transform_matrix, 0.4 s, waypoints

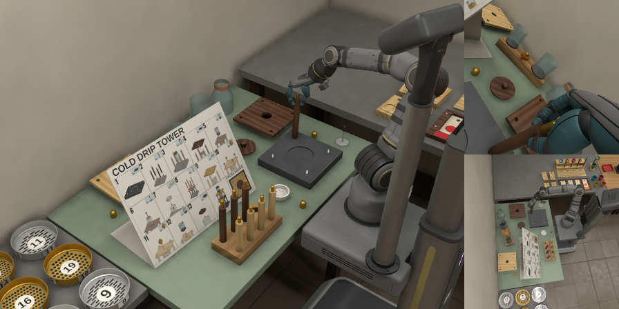R 423 -158 172, 0 0 -100, 97 23 0, 12, tips 10 28 104, 19 52 104, 6 53 105. Base. Camera -385 1197 1237, 48 -61 -63, -79 -62 -1
matrix: -0.226 0.974 -0.003 0.423 0.974 0.226 0.001 -0.158 0.001 -0.002 -1.000 0.172; gripper: 0.012; thumb: 0.010 0.028 0.104; index: 0.019 0.052 0.104; middle: 0.006 0.053 0.105
base: 0.000 0.000 0.000

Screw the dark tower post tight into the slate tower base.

matrix: 0.595 0.804 -0.002 0.424 0.804 -0.595 0.001 -0.158 -0.001 -0.002 -1.000 0.172; gripper: 0.000; thumb: 0.016 0.043 0.098; index: 0.019 0.045 0.103; middle: 0.005 0.044 0.102
